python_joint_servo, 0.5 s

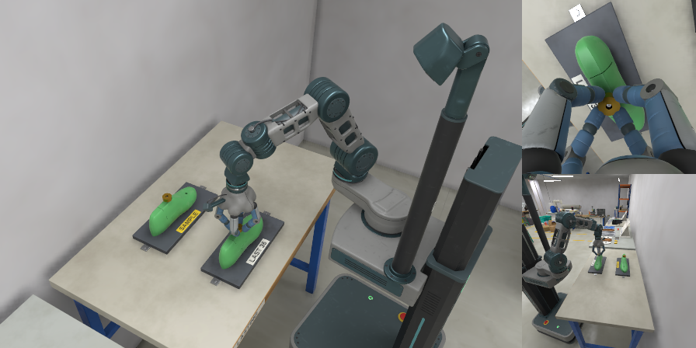R joints 12 -78 23 95 0 63 128, 385 337 117, 0 0 -100, 48 -88 0, 22, tips 0 -21 156, 21 0 157, 0 21 156, -21 0 156. Torso joints 539. Base. Camera -226 1066 1149, 45 -61 -66, -80 -61 2
arm.servo_j([0.202, -1.354, 0.397, 1.655, -0.008, 1.093, 2.232])
arm.gripper.move(0.022)
arm.move_thumb(0.000, -0.021, 0.156)
arm.move_index(0.021, 0.000, 0.157)
arm.move_middle(0.000, 0.021, 0.156)
arm.move_ring(-0.021, 0.000, 0.156)
torso.move(0.539)
base.move(0.000, 0.000, 0.000)

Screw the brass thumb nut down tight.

arm.servo_j([0.188, -1.340, 0.361, 1.630, -0.009, 1.155, 2.235])
arm.gripper.move(0.059)
arm.move_thumb(0.000, -0.040, 0.157)
arm.move_index(0.040, 0.000, 0.157)
arm.move_middle(0.000, 0.040, 0.157)
arm.move_ring(-0.040, 0.000, 0.157)
